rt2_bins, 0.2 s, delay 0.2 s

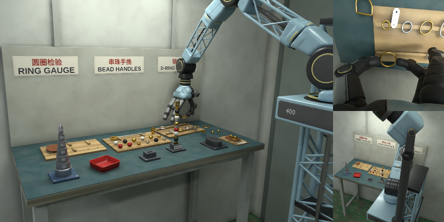R 153 -746 880, 0 0 -100, 98 18 0, 38, tips 0 -32 158, 30 108 169, 0 29 160, -30 108 169. Base. Camera 975 553 1257, -47 -86 -22, -88 48 3

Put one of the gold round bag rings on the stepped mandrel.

0 149 139 157 126 128 128 216 128 128 128 128 128 128 128 128 128 128 128 128 128 128 128
